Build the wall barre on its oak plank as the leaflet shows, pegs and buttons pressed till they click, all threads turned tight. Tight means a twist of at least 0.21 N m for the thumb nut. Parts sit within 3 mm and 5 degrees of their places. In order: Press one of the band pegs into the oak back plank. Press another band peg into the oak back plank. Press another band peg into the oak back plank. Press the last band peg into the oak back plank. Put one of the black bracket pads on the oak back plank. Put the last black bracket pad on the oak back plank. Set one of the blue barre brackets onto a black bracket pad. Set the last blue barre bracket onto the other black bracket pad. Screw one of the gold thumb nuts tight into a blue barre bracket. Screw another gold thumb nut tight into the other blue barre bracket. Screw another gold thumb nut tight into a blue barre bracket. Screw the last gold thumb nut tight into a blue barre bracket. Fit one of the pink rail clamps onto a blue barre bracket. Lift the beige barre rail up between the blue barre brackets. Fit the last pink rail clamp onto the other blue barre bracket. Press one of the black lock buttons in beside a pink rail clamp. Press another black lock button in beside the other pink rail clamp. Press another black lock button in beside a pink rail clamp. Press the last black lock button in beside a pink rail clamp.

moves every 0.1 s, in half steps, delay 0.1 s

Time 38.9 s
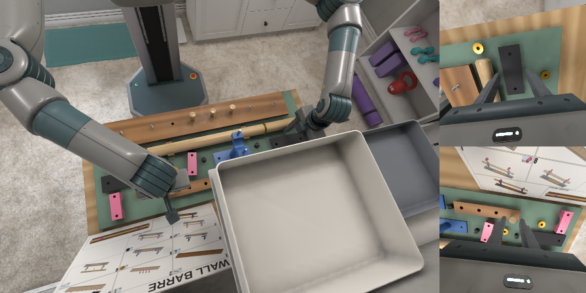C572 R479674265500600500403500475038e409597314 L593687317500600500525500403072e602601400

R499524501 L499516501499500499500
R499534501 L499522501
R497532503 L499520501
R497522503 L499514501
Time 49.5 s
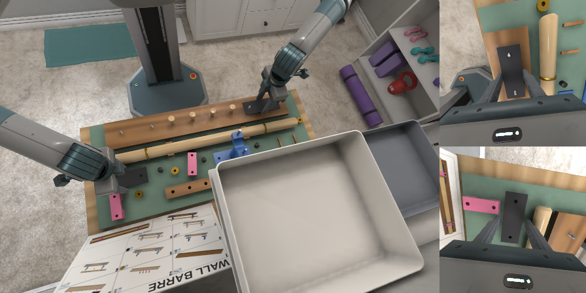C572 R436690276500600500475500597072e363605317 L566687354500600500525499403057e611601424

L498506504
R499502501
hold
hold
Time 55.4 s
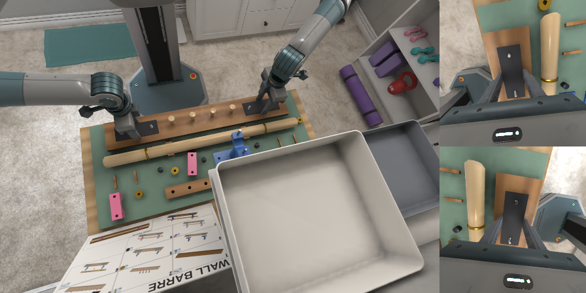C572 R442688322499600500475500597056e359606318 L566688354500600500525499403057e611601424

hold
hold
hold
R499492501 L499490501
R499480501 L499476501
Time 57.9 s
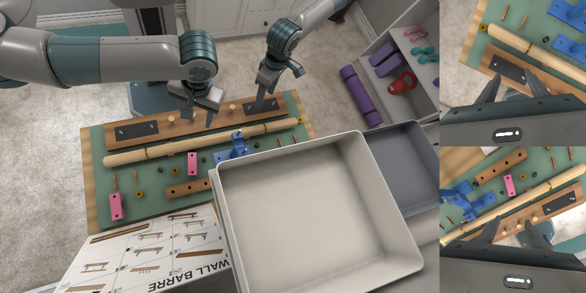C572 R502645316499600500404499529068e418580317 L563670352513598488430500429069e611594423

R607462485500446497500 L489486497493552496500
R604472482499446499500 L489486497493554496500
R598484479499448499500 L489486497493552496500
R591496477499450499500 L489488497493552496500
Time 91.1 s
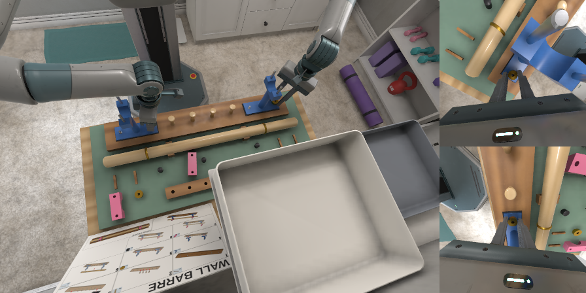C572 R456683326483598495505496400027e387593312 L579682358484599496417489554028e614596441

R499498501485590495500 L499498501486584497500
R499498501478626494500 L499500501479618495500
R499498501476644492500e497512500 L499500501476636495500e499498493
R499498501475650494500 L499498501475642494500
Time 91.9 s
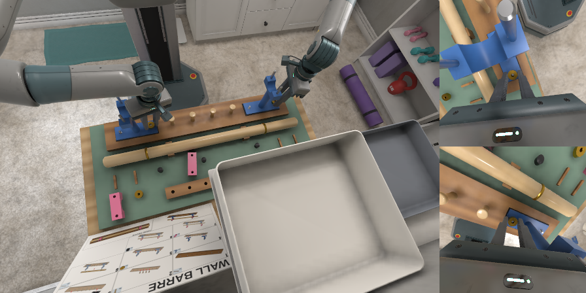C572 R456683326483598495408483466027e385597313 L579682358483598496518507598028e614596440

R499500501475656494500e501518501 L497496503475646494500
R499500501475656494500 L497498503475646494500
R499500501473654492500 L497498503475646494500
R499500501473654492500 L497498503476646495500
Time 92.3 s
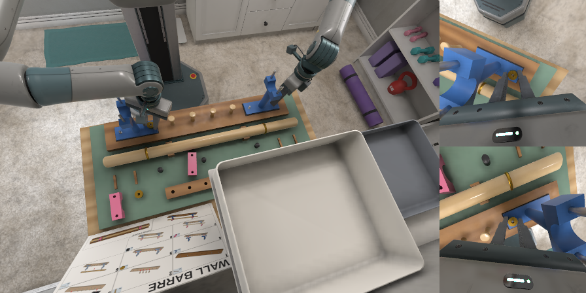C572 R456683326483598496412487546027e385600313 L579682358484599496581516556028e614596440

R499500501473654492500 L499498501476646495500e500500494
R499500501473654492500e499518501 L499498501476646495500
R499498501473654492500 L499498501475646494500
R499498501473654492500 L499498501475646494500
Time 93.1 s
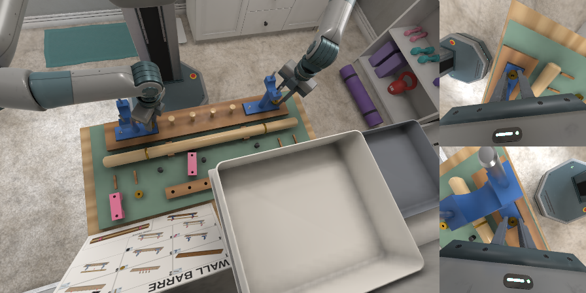C572 R456683326484599496552512584027e384606314 L579682358483598495557506418027e614597441

R497500503473654495500e500522503 L499498501475646494500
R499500501473654495500 L499498501476646492500
R499500501473654492500 L497498503476646492500
R499500501473654492500 L497498503475646494500
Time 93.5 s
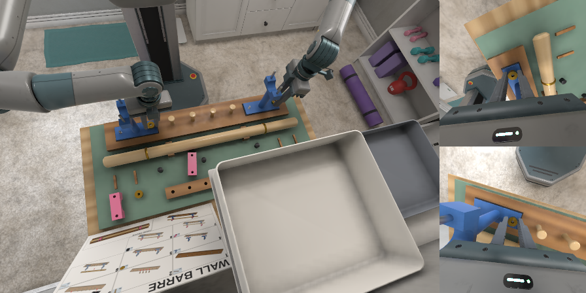C572 R456683326483598495597517518027e384610314 L579683358483598495484493402028e614597441

R499500501473656492500 L497498503475646494500
R499500501473656492500e500526506 L497498503476646495500e503498494
R499500501475648494500 L497498503475646494500
R499500501482610495500 L499498501476646495500
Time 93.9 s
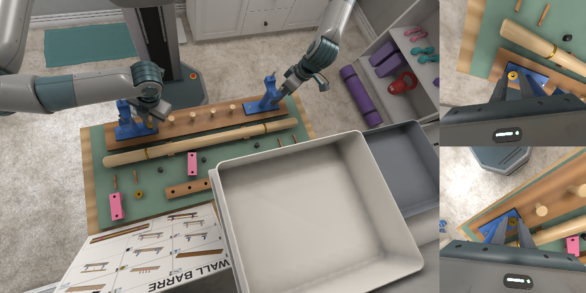C572 R456683326483599495579510439027e383614315 L579683358483599495420484442028e614597441

L499498501476638495500
L499498501483602497500
L499498501489562497500
hold
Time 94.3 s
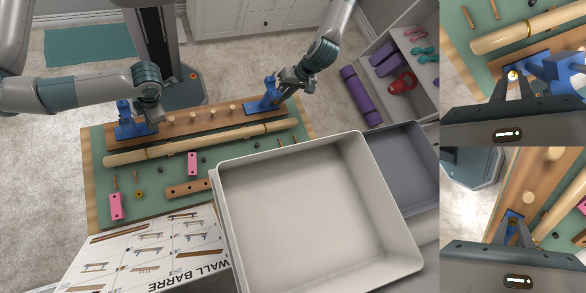C572 R456683326483598496551505414027e383615315 L579683358483598496402483506028e614597441

hold
hold
hold
R499498501507456502509 L499498501508456500508
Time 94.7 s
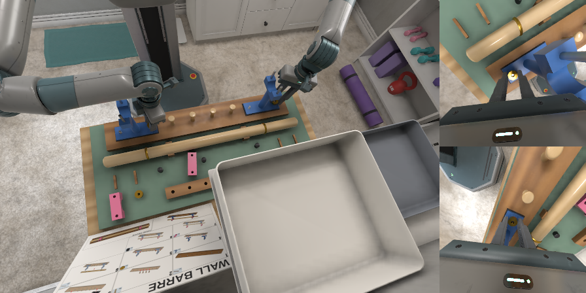C572 R456683326483598496551505414027e383615315 L579683358483598496402484514028e614597441

R499498501514410503500 L499498501516414502500
R497498500521372505500 L499498501521378505500e500494494
R496498501525354506500 L497498503522364506500
R496500501525348506500 L497496503524358505500
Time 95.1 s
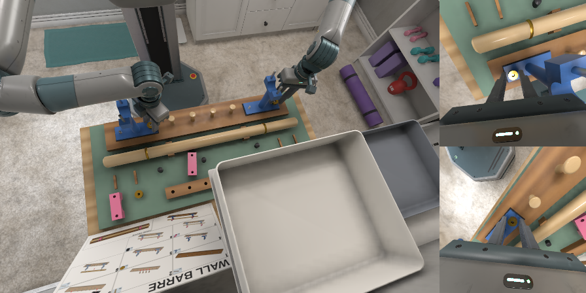C572 R456683326483598495582511444036e383613315 L579683358483598496406483472036e614597441

R497498503525346506500 L499496501524356505500
R499498501525346506500 L499498501524354505500
R499498501525346506500e506468495 L497498500525354506500
R499498501527346508500 L499498501525354506500
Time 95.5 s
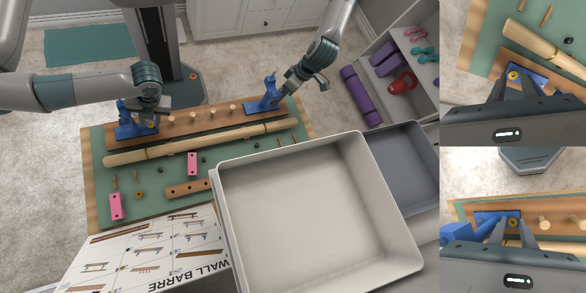C572 R456683326483598495596517523036e384609314 L579683358483599496452488413036e614597441

R499498501527346508500 L499496501525354506500e500494494
R499498501527346508500 L499498501524354505500
R499498501527346505500 L497496500524354505500
R499498501527346505500 L496498501524354505500
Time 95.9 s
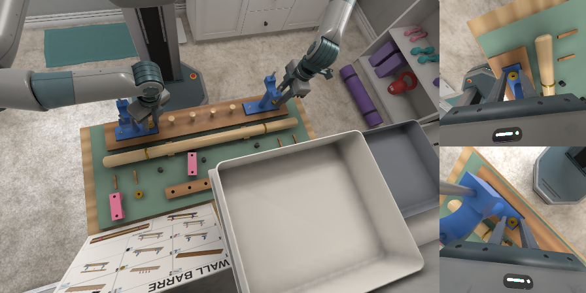C572 R456683326483598495548513587036e384604313 L579683358483599496527500404036e614596440

R496498501527346505500 L497498503524356505500
R499498501525346506500 L497498503525356506500
R499498501527346508500 L499498501525354506500e500496494
R499500501527346508500 L499496501524354505500
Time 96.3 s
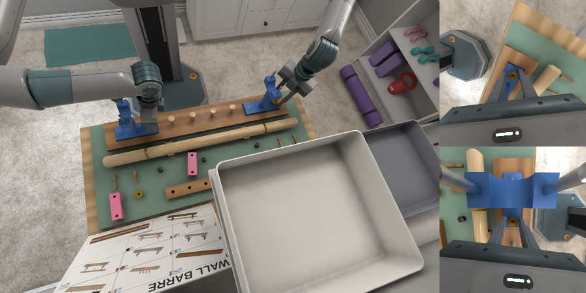C572 R456683326484599495469500595036e384602313 L579683358483599496586512450036e614597441

R499498501527346508500 L499496501524354505500
R499498501525346506500e503478497 L499498501524354505500
R499498501525346506500 L499498501524354505500e500500497
R497498503525346506500 L499498501524354505500
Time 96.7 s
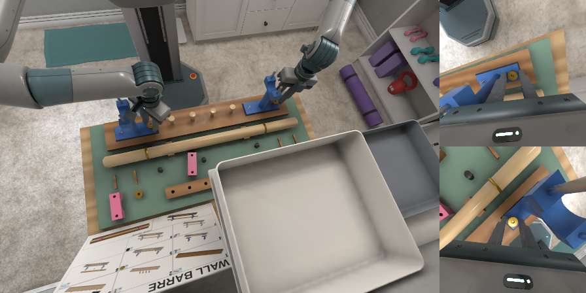C572 R456683326483598495410487542036e385599313 L579683358483599496595517526036e614597441

R499498501527346508500 L497496500525356506500
R496500501527346508500 L497496500525356506500
R497500500527346508500 L497498500525354506500
R499498501527346508500 L499498501524354505500e500498497
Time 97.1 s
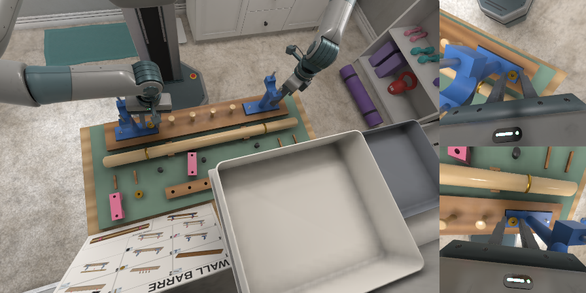C572 R456683326483598495409483462036e386596313 L579682358483598496550512586036e614597440

R499498501525346506500 L497498503524354505500
R499498501525346506500 L497498503524356505500
R497498500525352506500 L497498503525354506500
R497498500518390505500 L499498501525354506500
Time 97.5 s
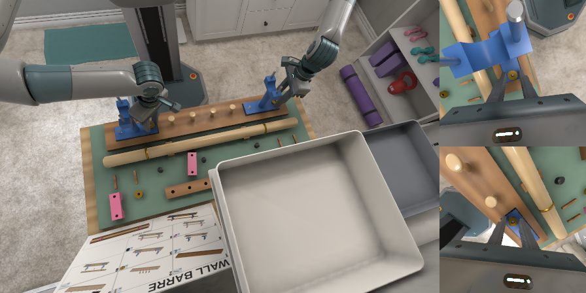C572 R456683326483598495467490406036e386594312 L579683358483598495475500597036e614596441

L499498501524362505500e500498494
L499498501517398503500
L499496501510440502500
hold
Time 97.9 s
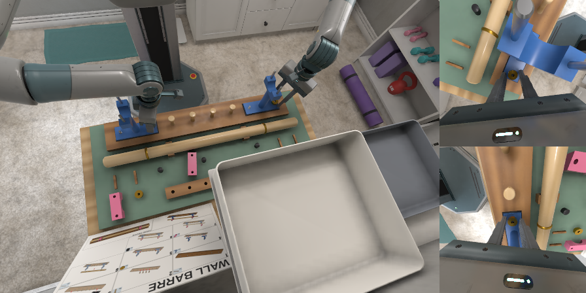C572 R456683326483598495504496400036e387594312 L579683358483599496421489560036e614596441

hold
R499498501500500500500
hold
R499498501500500500489 L497498500500500500489
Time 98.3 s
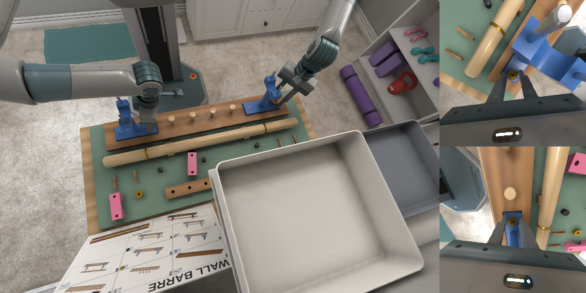C572 R456683326483598495504496400036e387594312 L579683358483599496417488554036e614596441

hold
hold
hold
hold
hold
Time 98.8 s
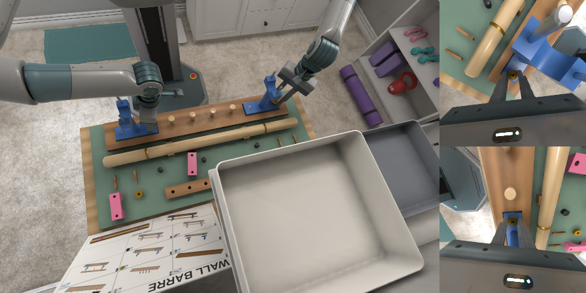C572 R456683326483598495504496400027e387594312 L579683358483599496417488554028e614596440

R499498501499508499500 L497498500500506500500
R499498501493544498500e506500500 L497498500493542498500
R499498501485588495500 L497498500486584497500
R499500501479626495500 L499498501479618495500
R499500501475644494500 L499498501476636495500
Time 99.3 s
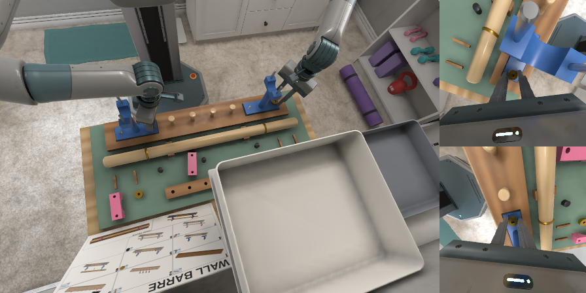C572 R456683326483598496471491405027e387594312 L579682358483599496438493578027e614596440

R497500503473652492500 L499498501475642494500
R497500503473654492500e499514501 L499498501475644494500
R497500503473654492500 L499500501475646494500
R497500503475654494500 L499498501475646494500
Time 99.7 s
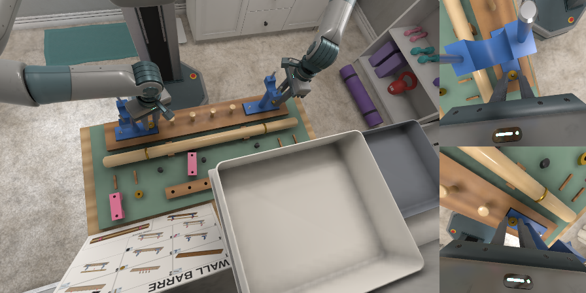C572 R456683326484599495411483457027e386596313 L579683358483599496509505599027e613596440

R497500503475654494500 L499498501475646494500
R499500501475654494500 L497498503475646494500
R499500501473654495500e500516500 L497498503473646495500e500498497
R499500501472654493500 L497498503473646495500
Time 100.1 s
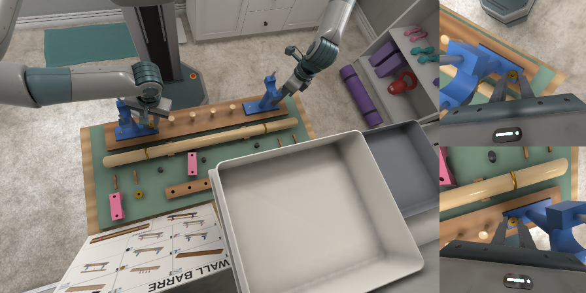C572 R456683326483598496408486537027e385599313 L579683358484599496576515564028e613597440

R499500501472654493500 L497498503475644496500
R499498501473654492500 L499498501476644495500
R499498501473654492500 L499498501476646495500
R499498501473654492500 L499498501475646494500e500496494
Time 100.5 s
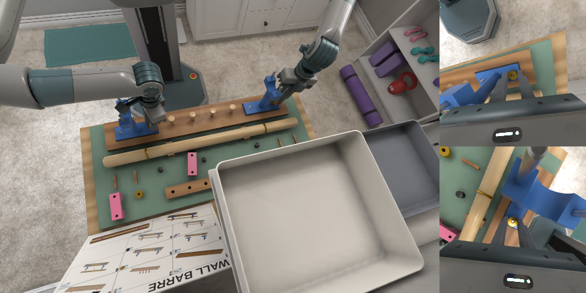C572 R456683326483598495464498593027e385602313 L579683358483598496598516492028e614597441

R497498503473654492500e496516501 L499498501475646494500
R497500503473656492500 L499498501475646494500
R497500503473656492500 L499498501475646494500
R497500503473656492500 L499498501475646494500
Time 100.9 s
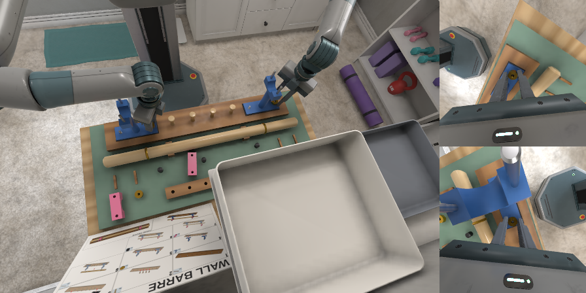C572 R456683326483599496544511589027e384605313 L579683358483598496564508424028e614596441

R497498503472654493500 L499498501475646494500
R497500503473654495500 L499498501475644494500
R499500501475654494500 L499500501475644494500e499498490
R499500501475654494500 L499500501475646494500
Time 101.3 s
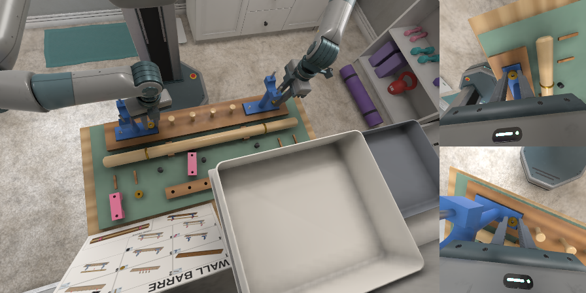C572 R456683326483598495595517527027e384609314 L579683358483598496494495400027e614597441

R499500501473654492500 L499498501475646494500
R499500501472654493500e498524504 L497498503475646494500
R499500501472654493500 L497498503475646494500
R499500501475648494500 L497498503475646494500
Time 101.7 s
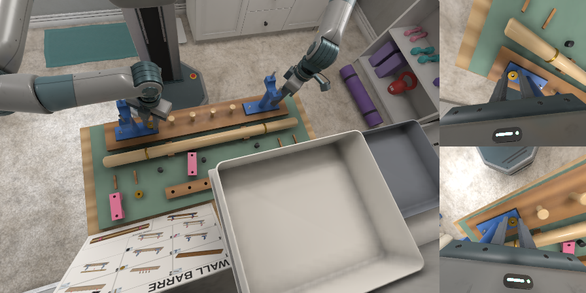C572 R456683326483598495585512448027e383613315 L579683358483599496426485434028e614597440

R499500501482610495500 L497498503475646494500
L497498503476638495500
R496500501496528498500 L499498501483602497500
L499498501490562498500
